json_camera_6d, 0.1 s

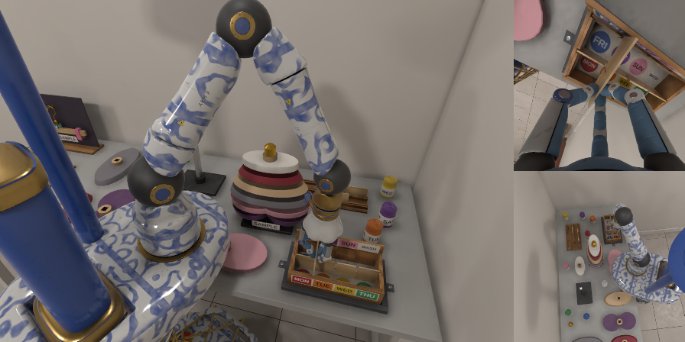R 154 212 767, 0 80 60, 96 16 -22, 0, tips 0 -9 146, 6 4 145, -4 4 146. Base. Camera 740, -2 -80 -60
{"arm": {"position": [0.154, 0.212, 0.767], "rotation": [0.268, -0.582, 0.768, 0.963, 0.159, -0.216], "gripper": 0.000, "thumb": [0.000, -0.009, 0.146], "index": [0.006, 0.004, 0.145], "middle": [-0.004, 0.004, 0.146]}, "base": [0.000, 0.000, 0.000]}

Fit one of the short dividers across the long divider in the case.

{"arm": {"position": [0.154, 0.222, 0.774], "rotation": [0.268, -0.582, 0.767, 0.963, 0.159, -0.216], "gripper": 0.023, "thumb": [0.000, 0.015, 0.131], "index": [-0.018, -0.010, 0.124], "middle": [0.019, -0.012, 0.124]}, "base": [0.000, 0.000, 0.000]}
